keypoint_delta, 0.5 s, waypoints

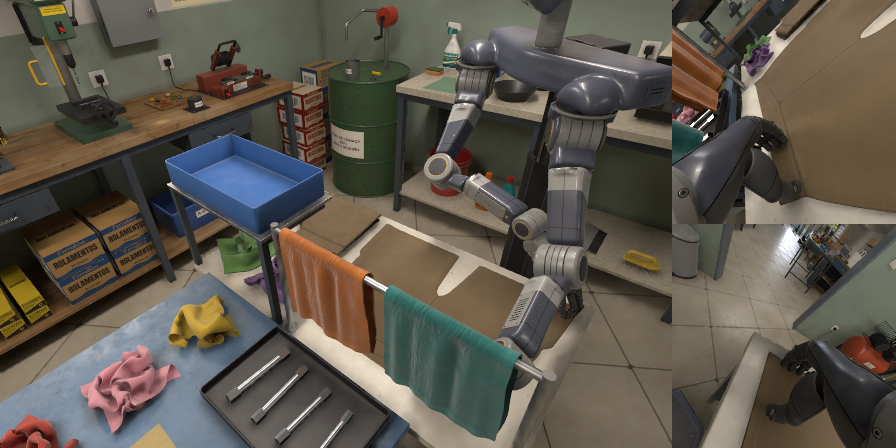R 557 825 744, 1 100 -2, 62 -2 -78, 60, tips 15 10 125, 21 84 125, 4 84 125, -12 85 122, -27 83 111. L 196 825 512, -2 100 1, 74 2 -67, 60, tips 15 -9 124, 21 -84 125, 4 -85 125, -12 -85 122, -27 -87 109. Base. Camera 845, -3 58 81, 100 5 0

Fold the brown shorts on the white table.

R500506501504500497498500504t500502500i500498500m500498500r500498500l499504498 L500506500496500503503500497t501498500i500502500m500502500r500502500l500503500 B500500500
